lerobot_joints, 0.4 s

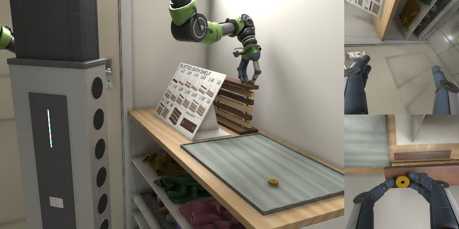R joints 27 21 76 -40 -108 -81, 491 -505 232, 0 0 -100, 71 70 0, 30, tips 0 -24 145, 12 23 146, -12 23 146. L joints -9 -48 111 0 -53 -1, 238 193 118, 75 -13 -64, -63 11 -77, 126, tips 0 75 145, 12 -74 147, -12 -74 147. Torso joints 843. Base. Camera -929 -583 475, 92 27 -28, 29 -96 2
{"right_j1.pos": 27.0, "right_j2.pos": 21.5, "right_j3.pos": 75.9, "right_j4.pos": -39.6, "right_j5.pos": -107.5, "right_j6.pos": -80.6, "right_grip.pos": 24, "right_thumb_x.pos": 0.0, "right_thumb_y.pos": -24.1, "right_thumb_z.pos": 145.2, "right_index_x.pos": 11.5, "right_index_y.pos": 23.0, "right_index_z.pos": 146.3, "right_middle_x.pos": -11.5, "right_middle_y.pos": 23.5, "right_middle_z.pos": 146.2, "left_j1.pos": -9.5, "left_j2.pos": -48.0, "left_j3.pos": 110.7, "left_j4.pos": 0.3, "left_j5.pos": -52.6, "left_j6.pos": -0.6, "left_grip.pos": 100, "left_thumb_x.pos": 0.0, "left_thumb_y.pos": 75.1, "left_thumb_z.pos": 145.5, "left_index_x.pos": 11.5, "left_index_y.pos": -74.0, "left_index_z.pos": 146.6, "left_middle_x.pos": -11.5, "left_middle_y.pos": -74.0, "left_middle_z.pos": 146.6, "t1.pos": 843.5, "forward.pos": 0.0, "left.pos": 0.0, "turn_left.pos": 0.0}

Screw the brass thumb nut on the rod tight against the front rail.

{"right_j1.pos": 28.4, "right_j2.pos": 11.1, "right_j3.pos": 90.5, "right_j4.pos": -30.5, "right_j5.pos": -75.7, "right_j6.pos": -129.2, "right_grip.pos": 24, "right_thumb_x.pos": 0.0, "right_thumb_y.pos": -24.2, "right_thumb_z.pos": 145.1, "right_index_x.pos": 11.5, "right_index_y.pos": 23.3, "right_index_z.pos": 146.3, "right_middle_x.pos": -11.5, "right_middle_y.pos": 22.9, "right_middle_z.pos": 145.5, "left_j1.pos": -9.7, "left_j2.pos": -48.0, "left_j3.pos": 110.7, "left_j4.pos": 0.2, "left_j5.pos": -52.6, "left_j6.pos": -0.3, "left_grip.pos": 100, "left_thumb_x.pos": 0.0, "left_thumb_y.pos": 75.2, "left_thumb_z.pos": 145.4, "left_index_x.pos": 11.5, "left_index_y.pos": -74.1, "left_index_z.pos": 146.5, "left_middle_x.pos": -11.5, "left_middle_y.pos": -74.1, "left_middle_z.pos": 146.5, "t1.pos": 843.5, "forward.pos": 0.0, "left.pos": 0.0, "turn_left.pos": 0.0}
